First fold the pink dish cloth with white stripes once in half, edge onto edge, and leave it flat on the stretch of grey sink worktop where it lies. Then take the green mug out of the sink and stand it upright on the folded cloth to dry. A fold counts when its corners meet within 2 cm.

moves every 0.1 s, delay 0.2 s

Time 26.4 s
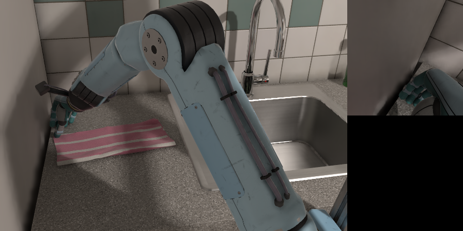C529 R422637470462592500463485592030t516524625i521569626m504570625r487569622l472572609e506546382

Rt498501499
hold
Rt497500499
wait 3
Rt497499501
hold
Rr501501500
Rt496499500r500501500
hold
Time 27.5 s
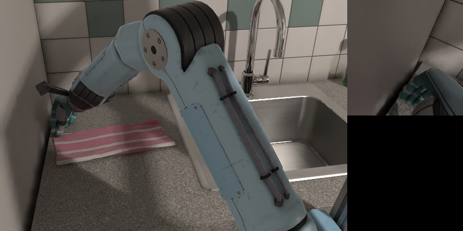C529 R422637470462592499463485592029t516525624i521569626m504570625r488570622l472572609e506546382

R502495499t496498500
R504486499
R509475500500500498500
R517467500500499495500t501500500
R526466501500499490500t502500500
R535469501501499486500t503501500
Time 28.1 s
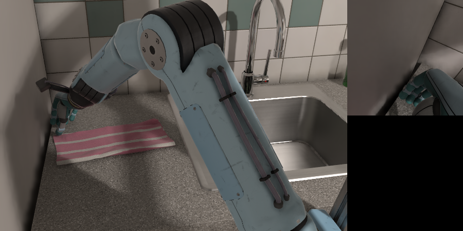C529 R423634470462593499463486592031t512524624i521569626m504570625r487570622l472572609e505545379

R539476501500499484500r500499500
R539482501500500485500
R531488501500500489500
R518494500
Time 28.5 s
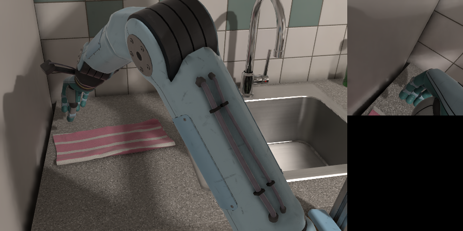C529 R434624471476597499460491591030t515524624i521569626m504570625r487570622l472572609e502542369

R508497499
hold
hold
hold
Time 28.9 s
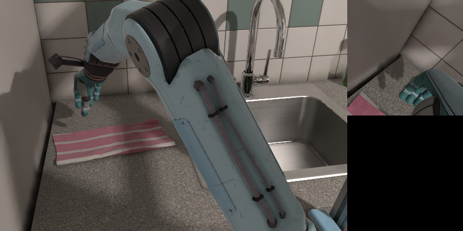C529 R442622471485599499460495591030t515524624i521569626m504570625r487569622l472572609e502541366

R512495500t500497500i500503500m500503500r500503500l500503500
R526492501t500493500i500507500m500506500r500507500l500507500
R542490503500500499500t500490500i500510500m500509500r500510500l500508500
R552493504t500489500i500511500m500510500r500511500l500509500
R558498505500501498500t500489500i500511500m500511500r500511500l500509500
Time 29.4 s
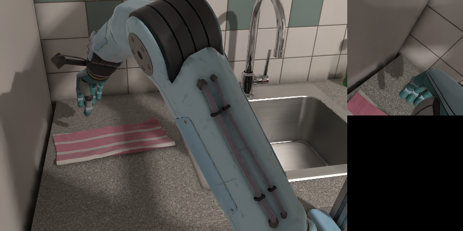C529 R445621472485599499459495591036t515521624i521572626m504573625r487573622l472575609e504540366

R563502505t500489500i500511500m500511500r500511500l501508500
R565506505500501498500t500489500i500510500m500511500r500511500l501508499
R566509506500501498500t500489500i500510500m500511500r500511500l501508498e527492503
R566512506500502497500t500489500i500510500m500511500r500510500l499511496e524494505
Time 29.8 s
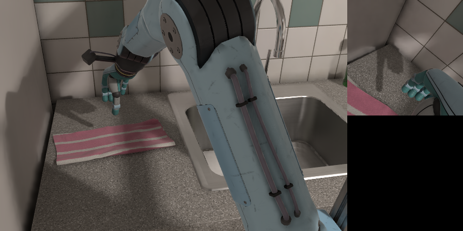C529 R466620474487599499460495592067t515506625i521588626m504588626r487589622l473589609e518534367

R565513506500502497500t500489499i500510499m500511500r500509500l499510495e523495506
R566513506500502497500t500491498i500508498m500510499r500508500l499508496e524496507
R566512505500501497500i500505499r500506500l500505497
R565512505500501497500i500503499m500503500
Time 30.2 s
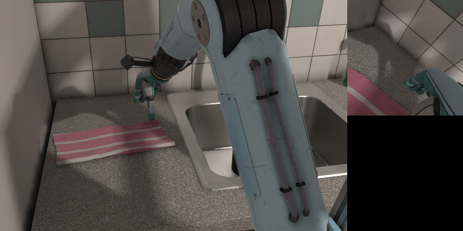C529 R486624476490599500462496592092t515493624i521600626m504600626r487600622l472599605e524532368

R565511505500501497500
R565511506500501497500
R566509506500501497500l500499501
R566509506500502497500
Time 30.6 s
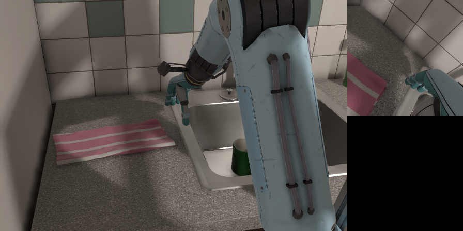C529 R509629478493600500463498593096t515488623i521605624m504607625r487606622l472604602e532532371

R566509505l500501500
R565511505500501498500
R565514506500501498500
R558520505500501498500
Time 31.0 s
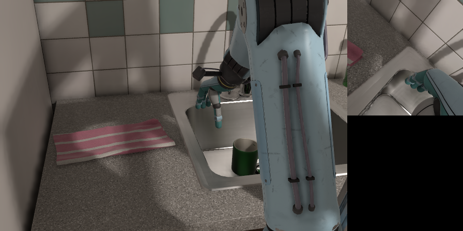C529 R531632480496600500464499593096t515488623i521606624m504607625r487606622l472604603e539532375

R551526504500501498500
R536531503500501498500
R523531501
R510522500
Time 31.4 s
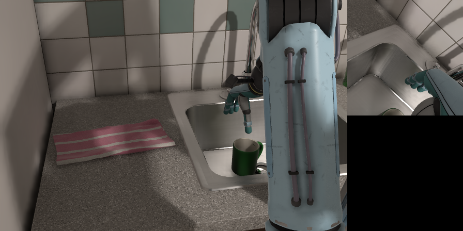C529 R552639483499600500465500594096t515488623i521606624m504607625r487606622l472604603e546535381

hold
hold
hold
hold
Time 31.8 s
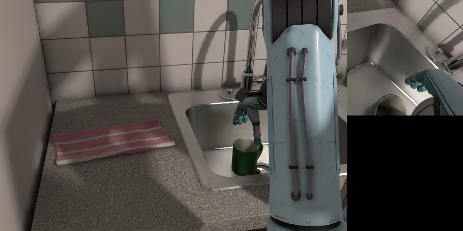C529 R558647483500600499466500594096t515488623i521606624m504607625r487606622l472604603e549537387

hold
R500499499
R499499499
hold
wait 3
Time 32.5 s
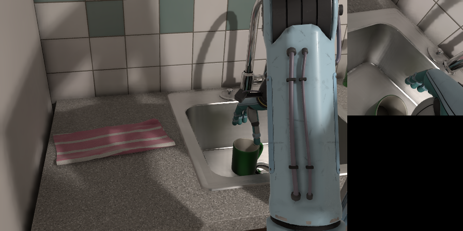C529 R557647483500600500466500594096t515488623i521606624m504607625r487606622l472604603e549537387

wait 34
R502512499
R502526499
R502538499
R502540499e503515524
R501536499e496516523
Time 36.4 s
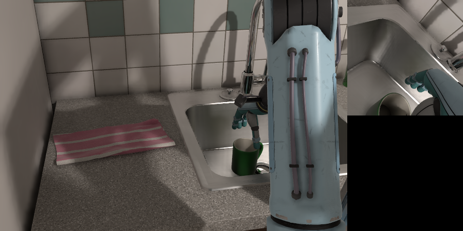C529 R558653483500600500466500594096t515488623i521606624m504607625r487606622l472604603e550538389

R501530499e495514520
R500519500e498509513
Re500504506
hold
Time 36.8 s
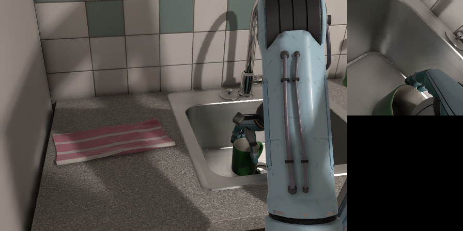C529 R558665483500600499466500594096t515488623i521606624m504607625r487606622l472604603e550544396

R501499499
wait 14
Rt500504501i500497501m500499500l500499501
Rt500510502i500491502m500495500r500496500l500496502
Rt500510502i500491501
Rt500508501m500495500r500496500l500499501
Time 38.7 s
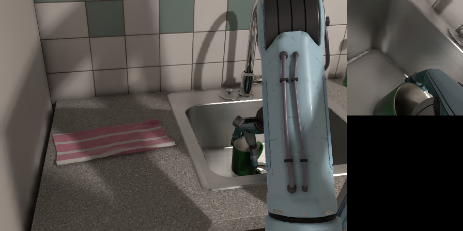C529 R558667483500600500466500594096t515490623i521604625m504606625r487606622l472603603e550545398

Ri500497500m500495500r500496499
Rt500503500i500495500m500495500l500499501
Rt500503500m500495500r500496500l500496502
Rt500503500i500496500m500495500r500494500l500496502
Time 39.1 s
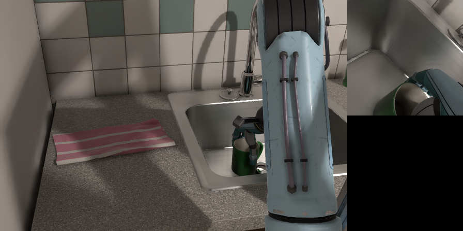C529 R558667483500600500466500594083t515500625i521596625m504600625r487601622l472601604e550545398

Rt500503500i500501500m500495500
Rt500503500m500495500r500495500l500496502
Rt500498500m500495500r500494500l500496502
Rt500501500i500499500m500499500l500495502
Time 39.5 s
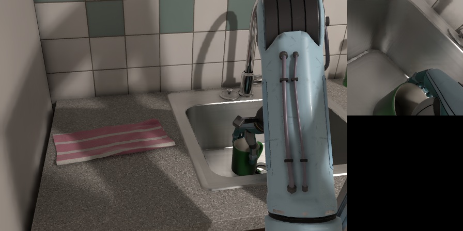C529 R558667483500600500466500594075t515503625i521592626m504594625r487594621l472596607e550545398

Rt500516500i499491501m500497500r500496500l500496501
Rt501532497i499484500m500493499
Rt502537495i499481500m500490499
R500491499m500489499
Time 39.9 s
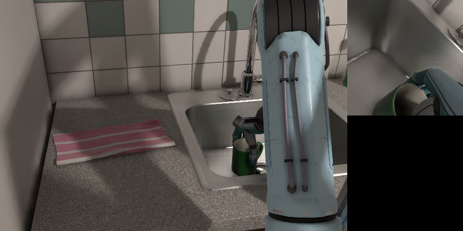C529 R558667483500600500466500594073t515504625i521591626m504592625r487588621l472590609e550545398

R500479499t502535494i499479499m500487499r501494500l500498500
R500468499
R501461499t501535494m501487499
R500468500r500495500
